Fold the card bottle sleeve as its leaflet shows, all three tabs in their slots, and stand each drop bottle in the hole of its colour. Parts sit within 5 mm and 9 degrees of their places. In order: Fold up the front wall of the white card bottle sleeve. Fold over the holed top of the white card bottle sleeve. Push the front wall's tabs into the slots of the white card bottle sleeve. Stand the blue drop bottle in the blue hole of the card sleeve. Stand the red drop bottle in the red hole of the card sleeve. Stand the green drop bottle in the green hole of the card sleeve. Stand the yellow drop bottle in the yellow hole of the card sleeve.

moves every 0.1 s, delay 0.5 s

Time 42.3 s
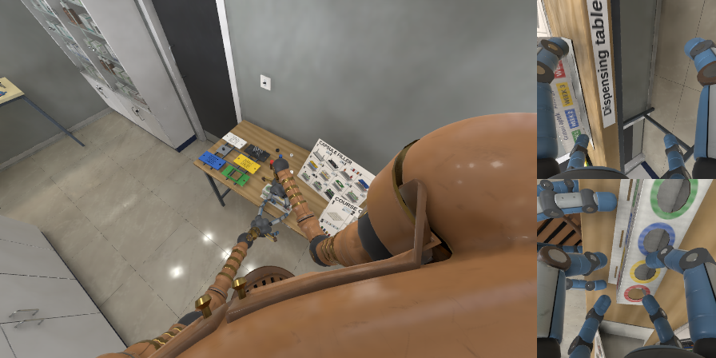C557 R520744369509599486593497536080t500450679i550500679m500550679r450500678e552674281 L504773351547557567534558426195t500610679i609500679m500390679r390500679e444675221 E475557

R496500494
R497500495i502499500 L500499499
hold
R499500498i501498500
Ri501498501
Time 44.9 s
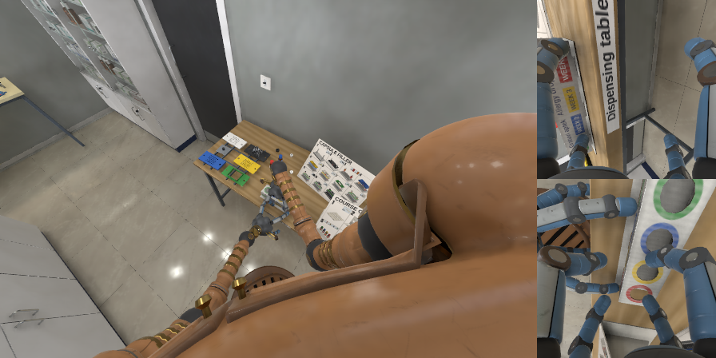C557 R518745366509599487593497536080t500450679i550499679m500550679r450500678e548675277 L506773353547557567534558426195t500610679i609500679m500390679r390500679e444675224 E475557

R501502498
hold
Ri502502501
R501501498i503502502 L499498498t500497500i497500500m500503500r503500500
R501493498 L492493489t500491500i491500500m500509500r509500500
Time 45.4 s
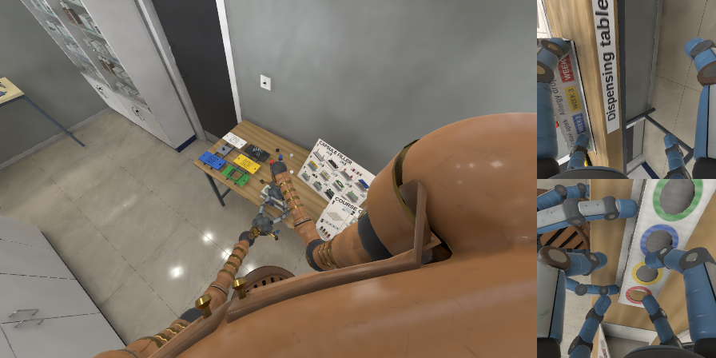C557 R518745366509599487593497536080t500450679i549499678m500550679r450500678e548675277 L506773353547557567534558426195t500610679i609500679m500390679r390500679e444675224 E475557

R501483498 L484488478t500488500i488500500m500512500r512500500
R500475498i501500500 L478486470t500490500i488500500m500512500r511500500
R500472497i499499499 L476488467t500493500i488500500m500512500r511500500
R500475498 L478493469t500495500i488500500m500512500r511500500
R500482499 L482497475t500495500i488500500m500512500r511500500e490497475
R500491500 L490499486t500494500i488500500m500512500r511500500
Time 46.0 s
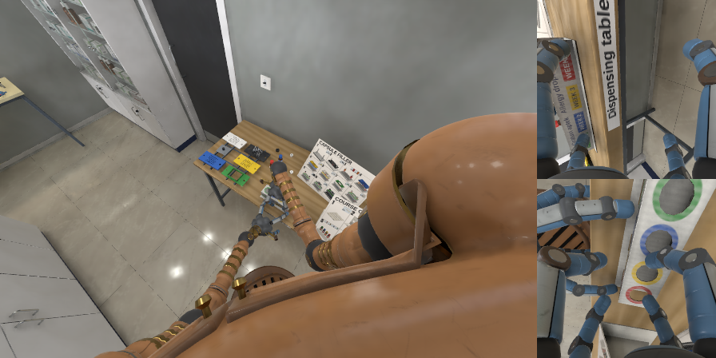C557 R518744365508599487593497536080t500450679i550501680m500550679r450500678e548675276 L504772351547558567534558426192t500606679i605500679m500394679r394500679e444675221 E475557

R500497500 L497499495t500492500i488500500m500512500r511500500
Lt500492500i488500500m500512500r511500500
Lt500491500i488500500m500512500r512500500
Lt500491500i488500500m500512500r512500500
Lt500490500i488500500m500512500r512500500
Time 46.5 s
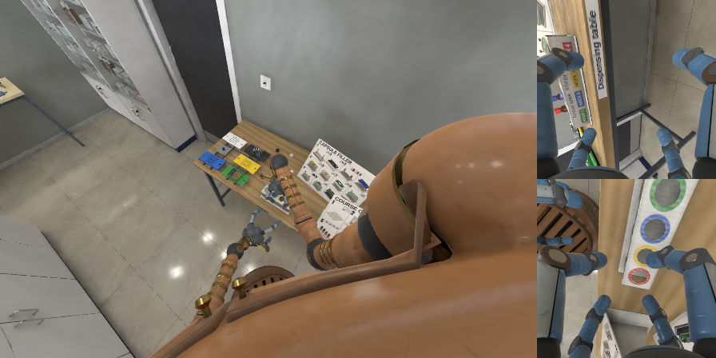C557 R518732366509599487593496536080t500450679i550500679m500550679r450500678e549675279 L493768336547558567534558426159t500592679i586500679m500413679r412500679e439675201 E475557

Lt500491500i488500500m500512500r512500500
Lt500491500i488500500m500512500r512500500
Lt500489500i488500500m500512500r512500500
Lt500488500i488500500m500512500r513500500
Lt500488500i495500500m500506500r512500500
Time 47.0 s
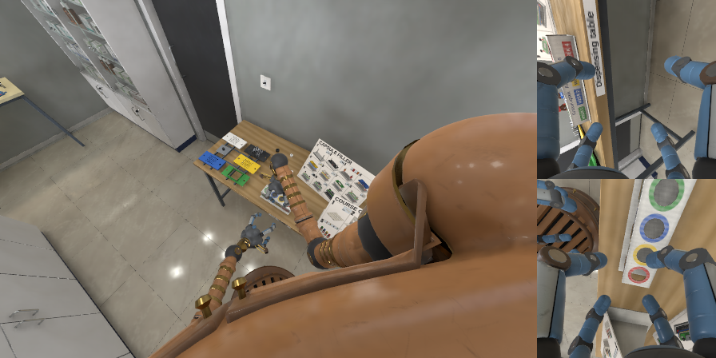C557 R518731365509599486593496536080t500450679i550500679m500550679r450500678e550675279 L492767335547557567534558426129t500580679i568500679m500431679r429500679e438675200 E475557

Lt500487500i495500500m500505500r506500500
Lt500487500i497500500m500504500r504500500
Lt500498499i496500499m500504499r504500499
Lt500490497i483500495m500517495r517500495
Rt500513502i491500501m500495501r507500502 Lt500495500i499500500m500501500r501500500
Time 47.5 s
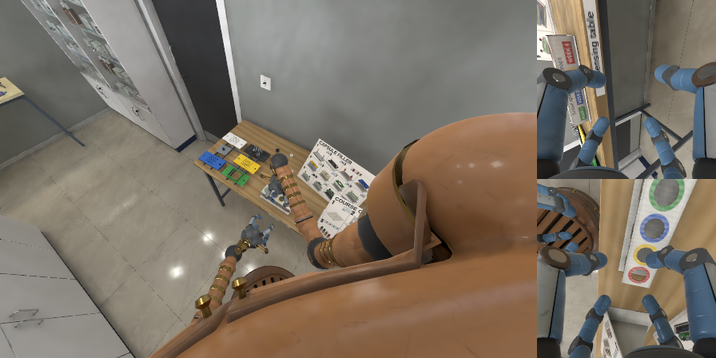C557 R518731366509599486593496536080t500450679i550500679m500550679r450500678e550675279 L492767335547557567534558426095t500563679i551500679m500449679r447500679e438675200 E475557

Rt500511503m500495500 Lt500490498i490500497m500510497r510500497
Rt500514501i491500500r508500501 Lt500500501i508500502m500492502r492500502
Rt500527489i490500499r511500499 Lm500494502
Rt500529486i493500499
Rt500527485
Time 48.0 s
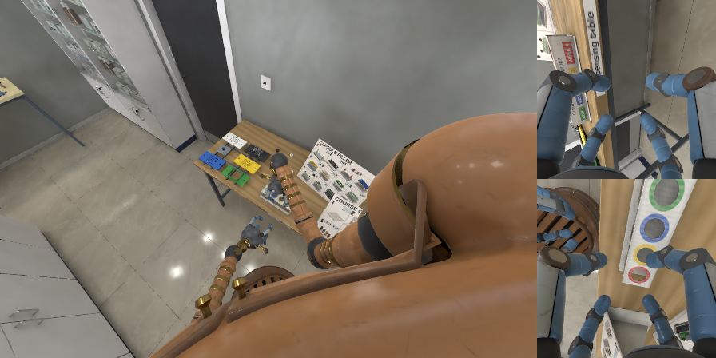C557 R518731366509599486593496536080t500450679i550500679m500550679r450500678e550675279 L492767335547557567534558426072t500550678i542500678m500458678r458500678e438675200 E475557

Rt500521487
Rt500518489
Rt500517489
Rt500516488
Rt500517481
